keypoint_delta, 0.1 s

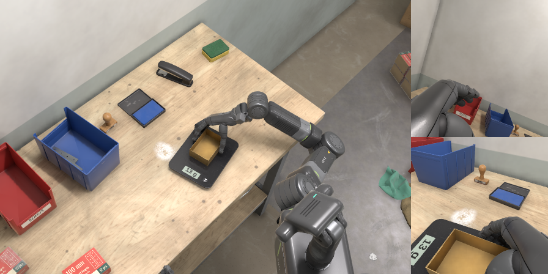R 116 1446 926, -26 84 -48, -88 -1 47, 85, tips 15 -3 125, 21 97 126, 4 96 125, -13 95 122, -27 94 108. L 47 1113 352, -8 40 91, 93 35 -8, 96, tips 15 12 123, 21 -106 124, 4 -106 125, -13 -107 122, -28 -104 102. Camera 1494, 6 83 55, 100 -7 0

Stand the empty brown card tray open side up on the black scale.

R503479501509500495490500505t500492498i500508499m500510500r500512500l500508496 L500500500500500500500500500
